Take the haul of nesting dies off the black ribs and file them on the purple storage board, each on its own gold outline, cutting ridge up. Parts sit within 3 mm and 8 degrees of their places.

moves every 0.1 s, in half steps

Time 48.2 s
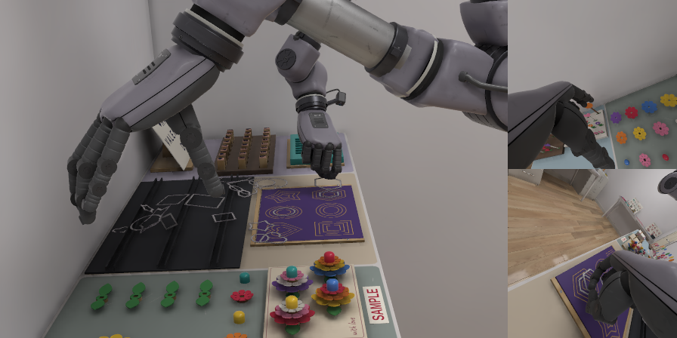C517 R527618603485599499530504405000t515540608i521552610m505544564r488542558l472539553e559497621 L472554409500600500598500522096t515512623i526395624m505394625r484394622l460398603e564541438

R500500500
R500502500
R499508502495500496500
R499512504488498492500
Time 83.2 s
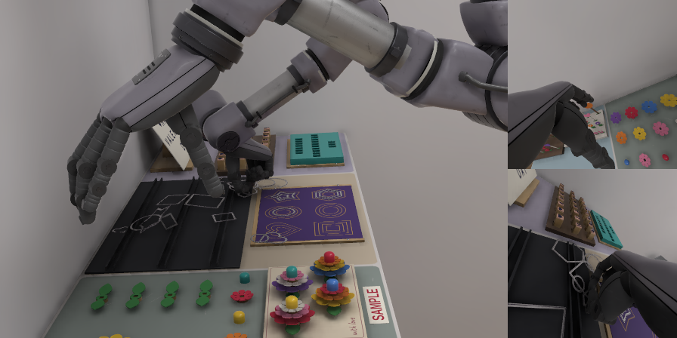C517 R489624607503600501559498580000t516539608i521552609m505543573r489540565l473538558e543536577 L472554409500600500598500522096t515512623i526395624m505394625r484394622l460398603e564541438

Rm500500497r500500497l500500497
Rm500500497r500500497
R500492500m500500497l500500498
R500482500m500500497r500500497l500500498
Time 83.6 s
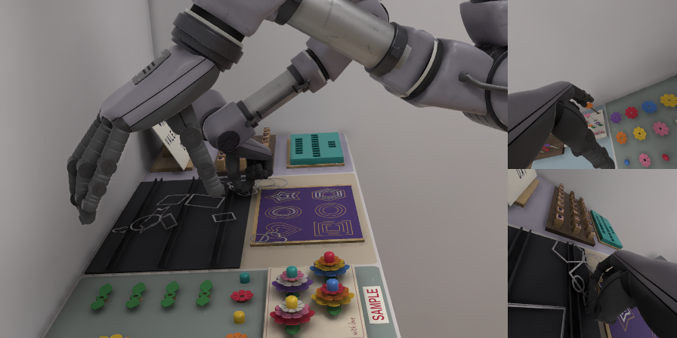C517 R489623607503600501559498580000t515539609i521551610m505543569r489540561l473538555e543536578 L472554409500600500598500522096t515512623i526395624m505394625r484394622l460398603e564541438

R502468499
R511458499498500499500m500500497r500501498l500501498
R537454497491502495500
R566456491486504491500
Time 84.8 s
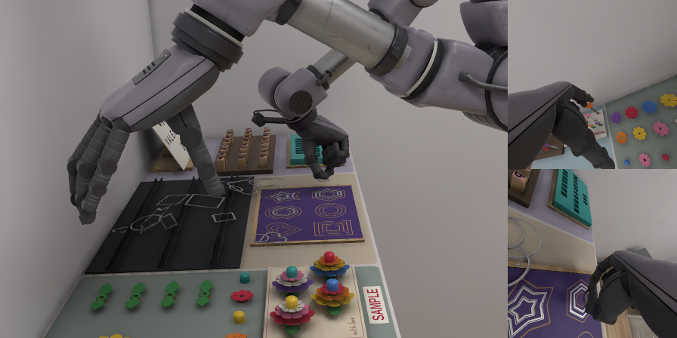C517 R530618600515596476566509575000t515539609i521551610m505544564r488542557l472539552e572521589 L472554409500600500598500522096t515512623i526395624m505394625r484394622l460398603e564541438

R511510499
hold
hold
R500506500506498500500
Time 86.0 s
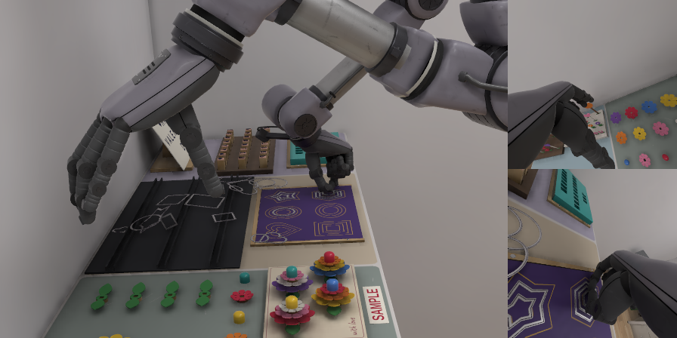C517 R532624600517597484564501577000t515539609i521552610m505544564r488542557l472539552e570525582 L472554409500600500598500522096t515512623i526395624m505394625r484394622l460398603e564541438

Rt500498500i500503500m500500502r500499501l500500501
Rt500495500i500506500m500499505r500499505l500499504
Rt500493500i501508500m500500506r500499505l500499505
Rt500495500m500500506r500499505l500499505
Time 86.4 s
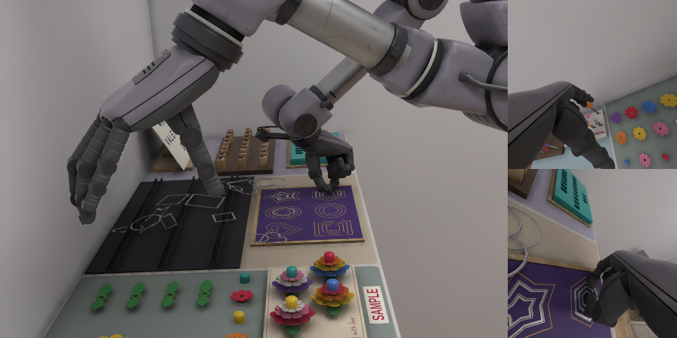C517 R532624600517597484564501577001t515534609i522558610m505544569r489541562l473538555e570525582 L472554409500600500598500522096t515512623i526395624m505394625r484394622l460398603e564541438

Rt500498500m500500505r500499504
Rl500499502
hold
Rr500500501l500500501
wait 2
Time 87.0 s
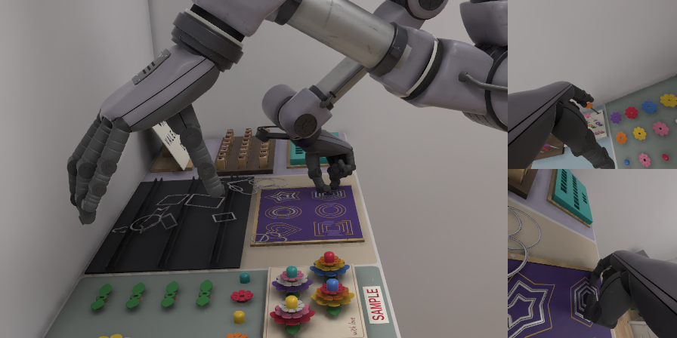C517 R532624600517597484564501577005t515532609i522561610m505544574r489540566l473538559e570525582 L472554409500600500598500522096t515512623i526395624m505394625r484394622l460398603e564541438

R498490499
R497480497500496500500
R495476490501482502500
R489476482501464504500t500498500i500501500
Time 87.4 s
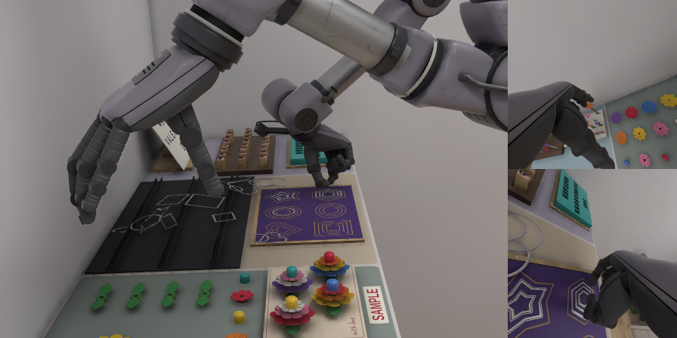C517 R531621599517597486559501581005t515532609i522561610m505544574r489540566l473538559e573524581 L472554409500600500598500522096t515512623i526395624m505394625r484394622l460398603e564541438

R482480471503444505500t500495500i500505500
R474482461502430507500t500492501i501508500
R471486451501422509500t500491500i501508499
R467488450500420508500
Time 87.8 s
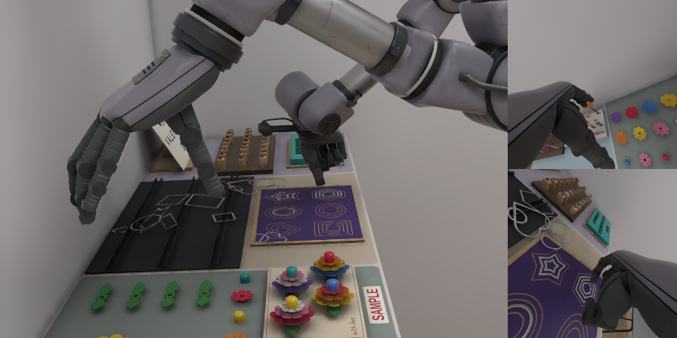C517 R525616592517598495514502599016t515525609i523568610m505544574r489540566l473538559e582523568 L472554409500600500598500522096t515512623i526395624m505394625r484394622l460398603e564541438

R464490447500418508500t500497499i500503500
R463494445497418510500
R463498445495420509500
R461498442493418508500
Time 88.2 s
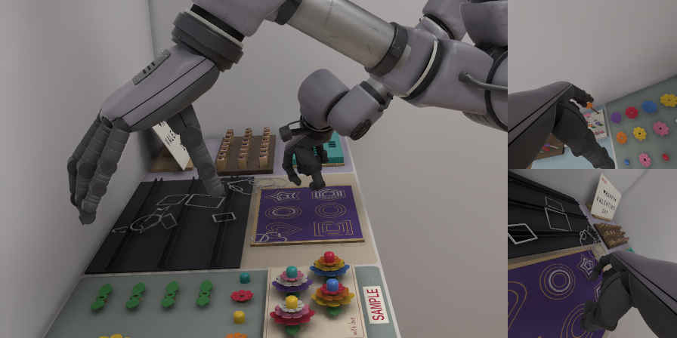C517 R517615580513599503453503588020t515522608i523571610m505544574r489540566l473538559e589518559 L472554409500600500598500522096t515512623i526395624m505394625r484394622l460398603e564541438

R460500440491420508500
R458504439492420506500
R454506438490420505500
R454506438491422503500
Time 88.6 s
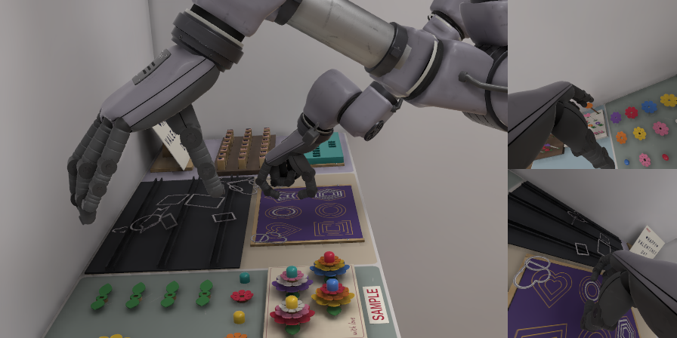C517 R508615567507600504411504545020t515522608i523571610m505544574r489540566l473538559e590517559 L472554409500600500598500522096t515512623i526395624m505394625r484394622l460398603e564541438

R459508443491434501500
R465508451491446501500
R467508456493452502500
R471510460496458501500
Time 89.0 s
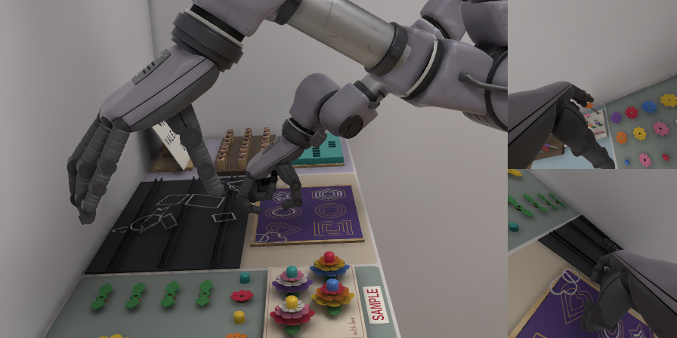C517 R499617555505600501400505503020t515522608i523571610m505544574r489540566l473538559e587521557 L472554409500600500598500522096t515512623i526395624m505394625r484394622l460398603e564541438

R472512462496462499500
R473512465496466499500
R479510473498476499500
R486508479498484499500
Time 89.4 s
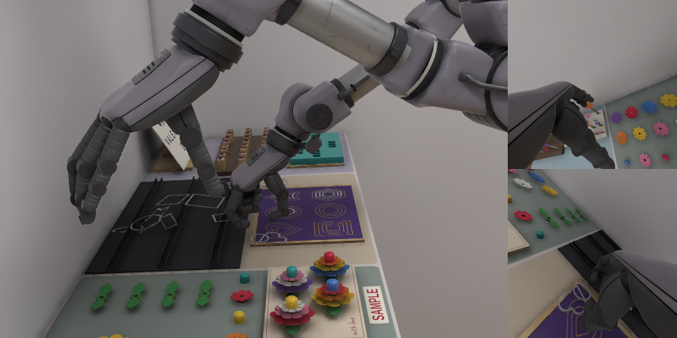C517 R494620548504600500402504479020t515522608i523571610m505544574r489540566l473538559e581525555 L472554409500600500598500522096t515512623i526395624m505394625r484394622l460398603e564541438

R493504488498490499500
hold
hold
hold
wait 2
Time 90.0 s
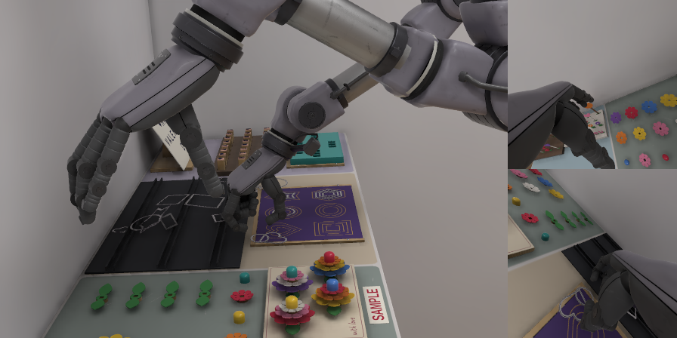C517 R493620546505600500403504474020t515522608i523571610m505544574r489540566l473538559e580526555 L472554409500600500598500522096t515512623i526395624m505394625r484394622l460398603e564541438

hold
R502500501
hold
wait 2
R502510501
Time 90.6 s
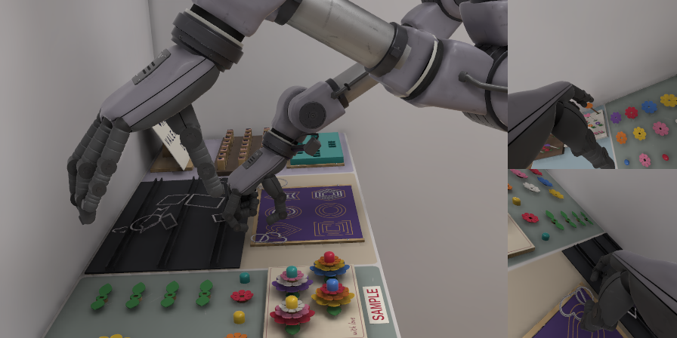C517 R493620546505600500403504474020t515522608i523571610m505544574r489540566l473538559e580526555 L472554409500600500598500522096t515512623i526395624m505394625r484394622l460398603e564541438

R504520501
R502522501
R500518500
R500514500
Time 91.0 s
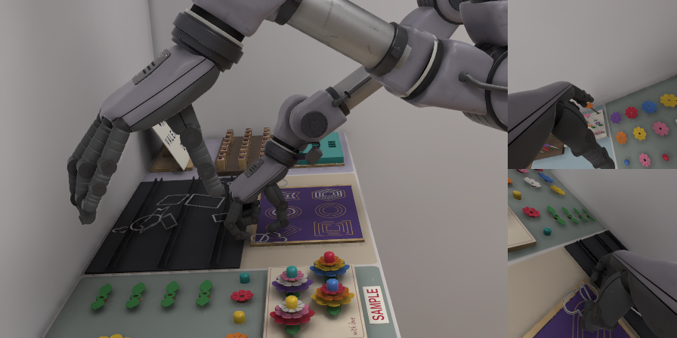C517 R494624546505600500403504474020t515522608i523571610m505544574r489540566l473538559e579527555 L472554409500600500598500522096t515512623i526395624m505394625r484394622l460398603e564541438

R500510500
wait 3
R500502500
hold
hold
Rt500502501i500498500
Rt500505500i499495500
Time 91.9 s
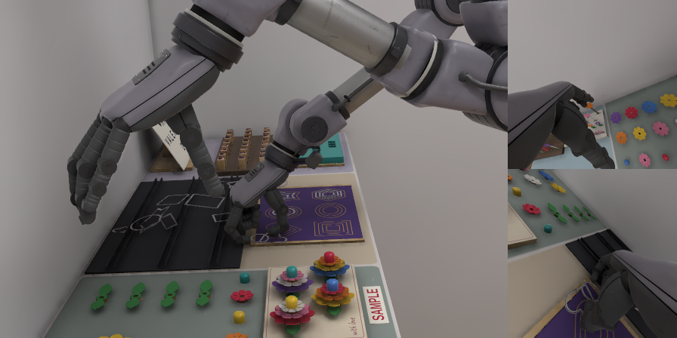C517 R494626546505600500403504474020t515522608i523571610m505544574r489540566l473538559e578527555 L472554409500600500598500522096t515512623i526395624m505394625r484394622l460398603e564541438

hold
Ri500500499
R502502501500498500500
Ri500501500
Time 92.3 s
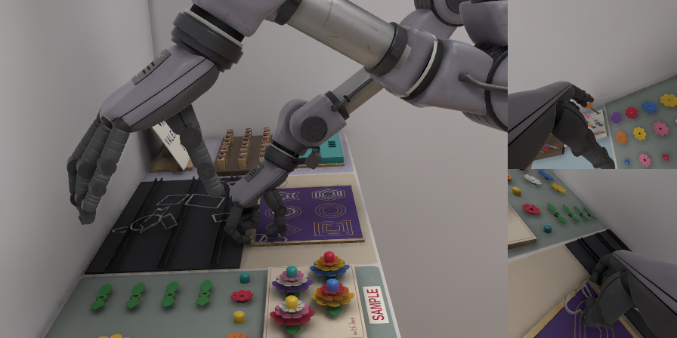C517 R493626547505600500404504474015t515527608i523570609m505544574r489540566l473538559e578527555 L472554409500600500598500522096t515512623i526395624m505394625r484394622l460398603e564541438

Rt500501501
hold
Rt500502501
hold
R500502500
Rt500502500
R500502500
hold
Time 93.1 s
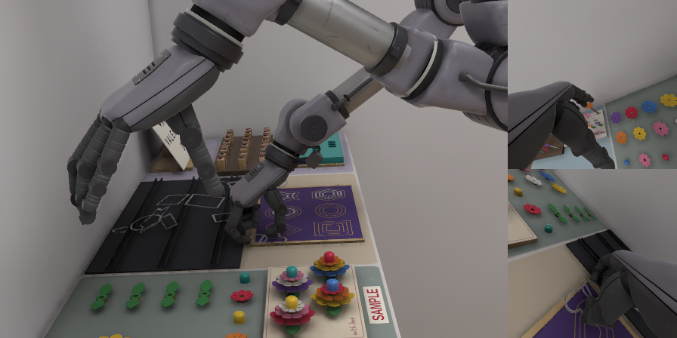C517 R494626547505600499404504474014t516528608i523570610m505544574r489540566l473538559e578527555 L472554409500600500598500522096t515512623i526395624m505394625r484394622l460398603e564541438

Rt500499500
Ri500497499r500500499
Rt500501499i499495498m500500497r500500497l500500497
hold
Rt500502499m500500497r500500497
Rm500500497r500500497l500500498
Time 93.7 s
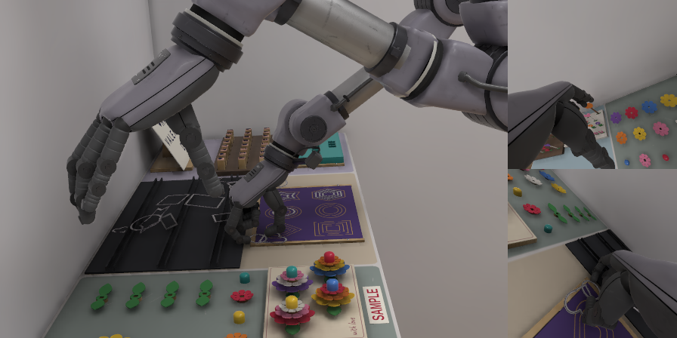C517 R493626547505600500404504474014t515528607i523569609m505544570r489540562l473538556e578527555 L472554409500600500598500522096t515512623i526395624m505394625r484394622l460398603e564541438

Ri500497499m500500497r500500497l500500498
R502500501i500496499m500500497r500501497l500500498
R502492501m500500497l500501498
R502482501m500500497r500501498
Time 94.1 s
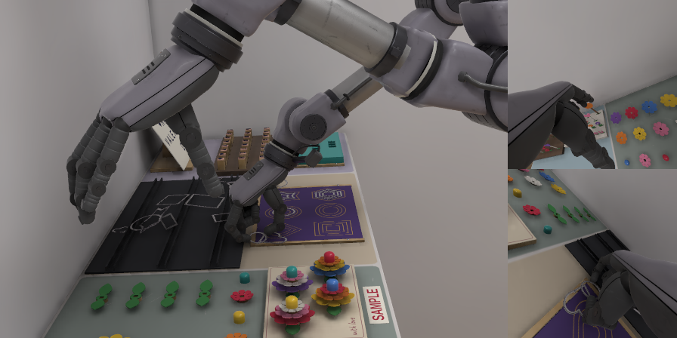C517 R493625547505600500404504474013t515528607i523568610m505544566r488541559l473538554e578527555 L472554409500600500598500522096t515512623i526395624m505394625r484394622l460398603e564541438

R506474502500492500500t501502500r500501498l500501499
R505468506500480500500i500497499m500501499l500501499
R511468512500458500500t501503500l500501499
R517472514499438502500i500496499
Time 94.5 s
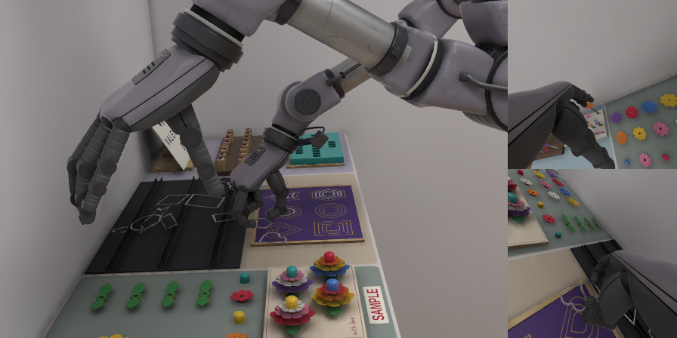C517 R496618548504600501412504452013t516528608i523568609m505545565r488542557l472540553e581525561 L472554409500600500598500522096t515512623i526395624m505394625r484394622l460398603e564541438

R522476517499426502500t500504499
R525480520498420501500
R526484523498418499500
R528488523498418499500
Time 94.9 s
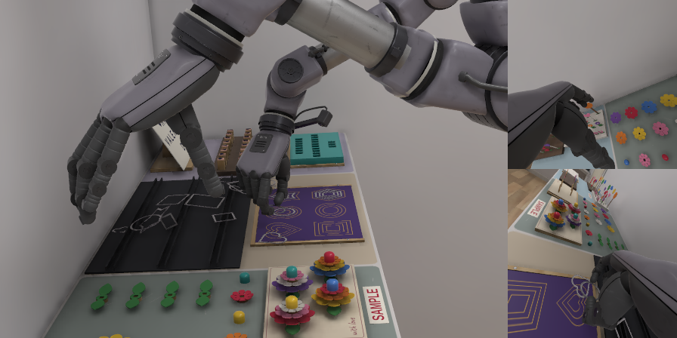C517 R501614553502600503455504411013t515528608i523568610m505545565r488542557l472540552e577522581 L472554409500600500598500522096t515512623i526395624m505394625r484394622l460398603e564541438

R530490524496416499500
R532494526496416499500
R531496528498418499500
R532500526498418499500
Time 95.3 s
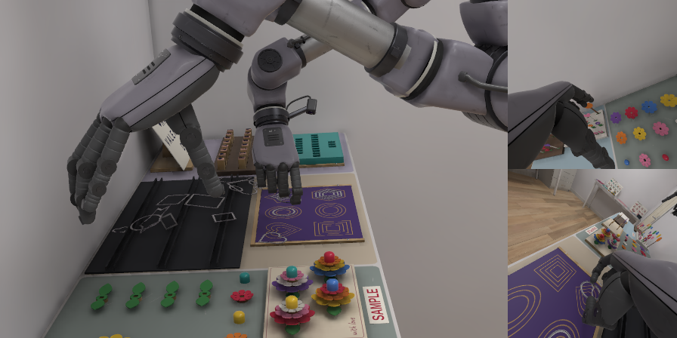C517 R508613558500600502516502401013t515528608i523568610m505545565r488542557l472540552e569521592 L472554409500600500598500522096t515512623i526395624m505394625r484394622l460398603e564541438

R533502529499420498500
R537504530499418498500
R538508533499416498500
R538512533501420498500
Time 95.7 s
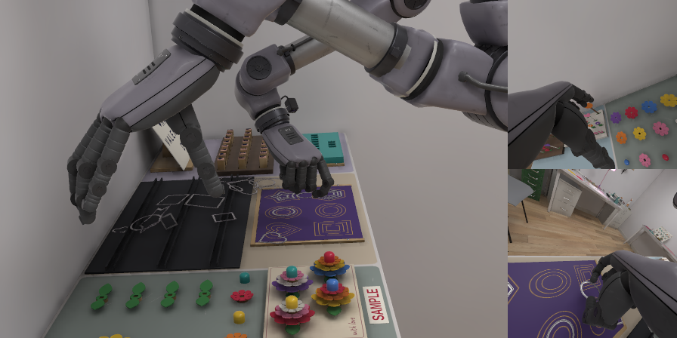C517 R516614565499600500571501430013t515528608i523568610m505545565r488542557l472540552e565525589 L472554409500600500598500522096t515512623i526395624m505394625r484394622l460398603e564541438

R540516533501420498500
R542518534501422496500
R539522531501430496500
R534524527502444499500
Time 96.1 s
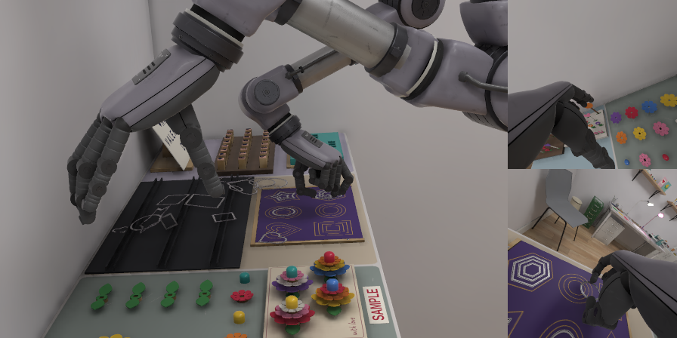C517 R525618572500600499597499477013t515528608i523568610m505545565r488542557l472540552e567529578 L472554409500600500598500522096t515512623i526395624m505394625r484394622l460398603e564541438

R525520520502460499500
R517516514502474499500
R508510507
hold
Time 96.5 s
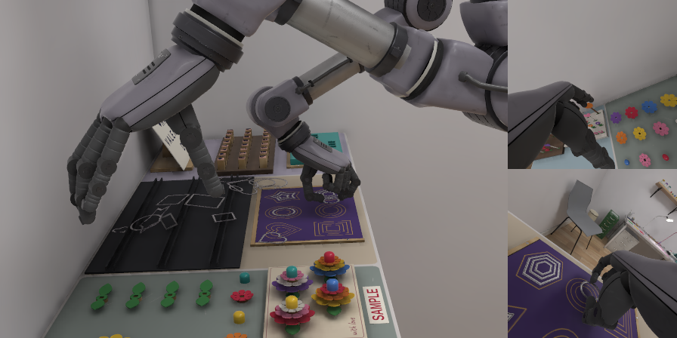C517 R528621574501600500600499493013t515528608i523568610m505545565r488542557l472540552e569530572 L472554409500600500598500522096t515512623i526395624m505394625r484394622l460398603e564541438

hold
hold
R498504499507502498500
R498510499511506497500
R499516498511506497500
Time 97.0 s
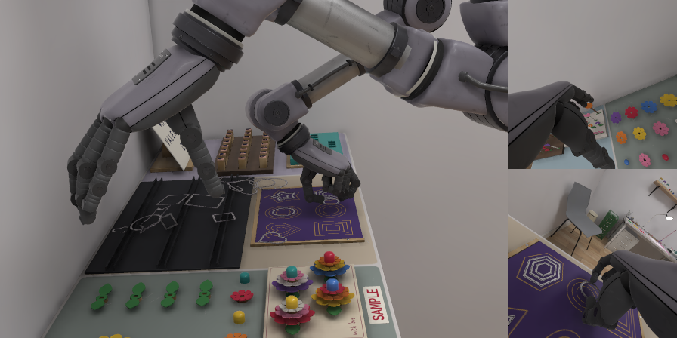C517 R528622574502600504600498491013t515528608i523568610m505545565r488542557l472540552e568531570 L472554409500600500598500522096t515512623i526395624m505394625r484394622l460398603e564541438

R498516499
R500514500
R502510501502500501500t501503499i500498499
R500506500t500501500i500499500
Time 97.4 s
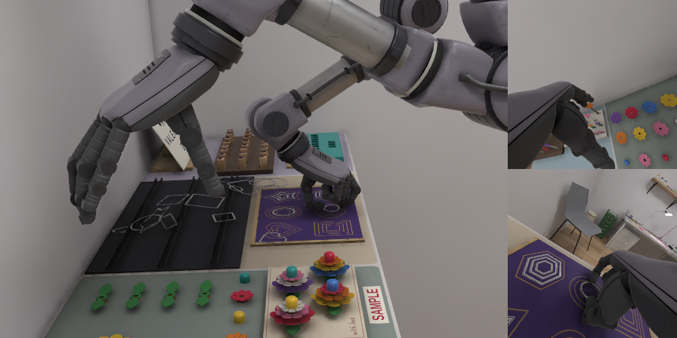C517 R528625574503600508599498490013t515528608i523568610m505545565r488542557l472540552e566532568 L472554409500600500598500522096t515512623i526395624m505394625r484394622l460398603e564541438

Rt500499500i500501500
hold
Rt500498500i500501500
Rt500496500i500502500m500499503r500499503l500499502
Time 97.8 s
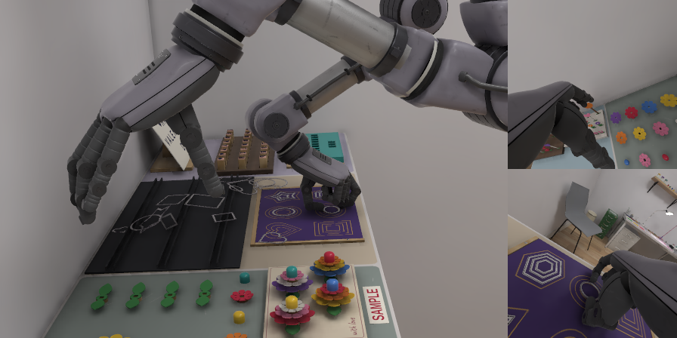C517 R528625574503600508599498490015t515527608i523569610m505545565r488542557l472540552e566532568 L472554409500600500598500522096t515512623i526395624m505394625r484394622l460398603e564541438

Rm500499505r500499505l500499504
Rm500499507r500499506l500499505
Rm500500506r500499505l500499504
Rt500499500l500499503
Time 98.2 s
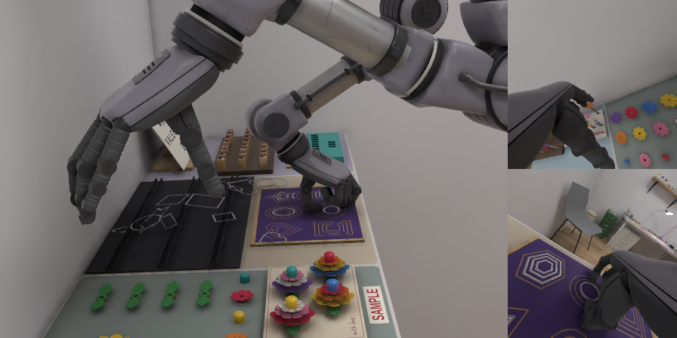C517 R528625574503600508599498490018t515524608i523570610m505543572r489540564l473538558e566532568 L472554409500600500598500522096t515512623i526395624m505394625r484394622l460398603e564541438

Rm500500502r500500502
hold
Rr500500501
R500498500
R500488500
R499478498498504499500
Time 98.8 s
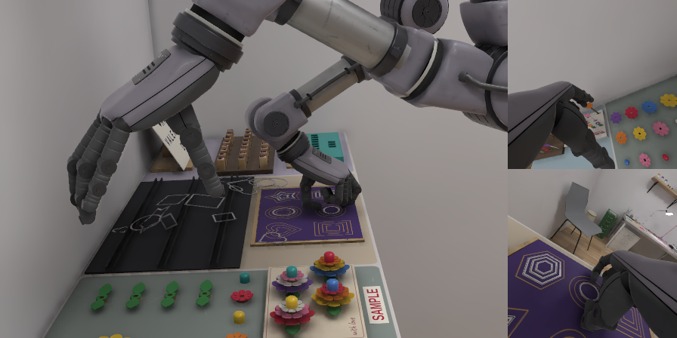C517 R528624574503600508599498490019t515523608i523570610m505543574r489540566l473538559e566532568 L472554409500600500598500522096t515512623i526395624m505394625r484394622l460398603e564541438

R494472492496518499500
R488470486494536500500t501502500i500498500
R476472476489556503500t500505500i499494500
R469478465486572506500t500508500i499491500
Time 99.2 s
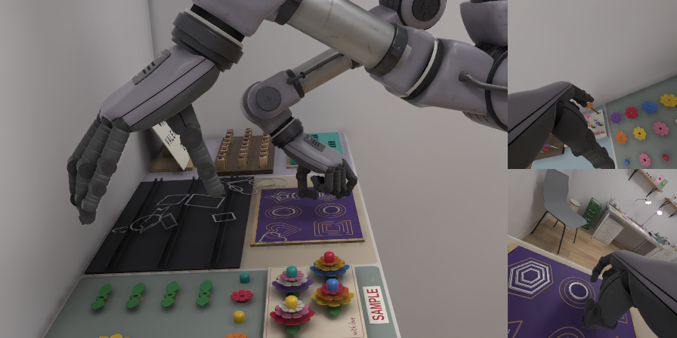C517 R525618571503600502593498464016t515525608i523568610m505543574r489540566l473538559e567529578 L472554409500600500598500522096t515512623i526395624m505394625r484394622l460398603e564541438

R465484456485580508500t500510500i499490499
R461488448484586510500i499495499
R460494446486586512500t500505500i499496500
R457500441488584513500t500494499i500498499
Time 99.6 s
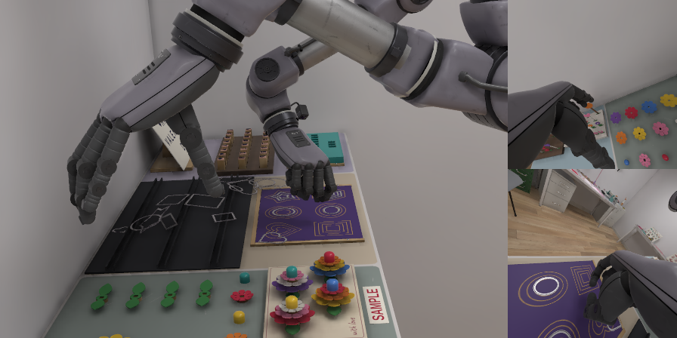C517 R516615560494600494555498416001t515535608i522559609m505543574r489540566l473538559e568522591 L472554409500600500598500522096t515512623i526395624m505394625r484394622l460398603e564541438

R455506436489584515500t500497499i499495498m500500497r500500497l500500498
R452510433493582517500t500499500i500499500m500500501r500500501l500500501
R455514436497574516500t500503501m500500501r500500501l500500501
R457518441500562515500t500505501
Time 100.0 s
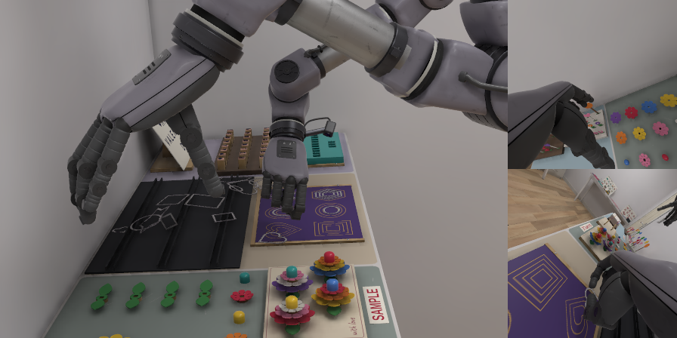C517 R506617546480598497498496400002t515532608i522556609m505543574r489540566l473538559e577522580 L472554409500600500598500522096t515512623i526395624m505394625r484394622l460398603e564541438

R467518456501542511500t500502499i500498499m500500499r500500499
R478514470500526506500t500501500i500500501m500500501r500501500
R490506486501514504500t500501500i500501501m500500501r500500501
Rr500500501
